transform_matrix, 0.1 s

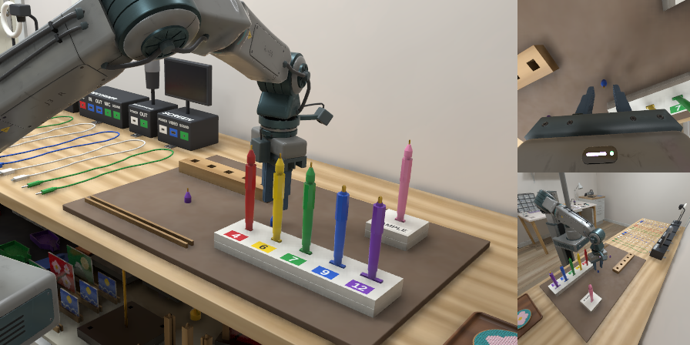R 513 -309 863, -1 0 -100, -55 -84 0, 34. Camera -398 -722 1281, 84 41 -35, 45 -89 3
matrix: 0.837 -0.547 -0.011 0.513 -0.547 -0.837 0.003 -0.309 -0.011 0.003 -1.000 0.863; gripper: 0.034

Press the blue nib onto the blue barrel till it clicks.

matrix: 0.838 -0.546 -0.009 0.513 -0.546 -0.838 0.003 -0.309 -0.009 0.002 -1.000 0.864
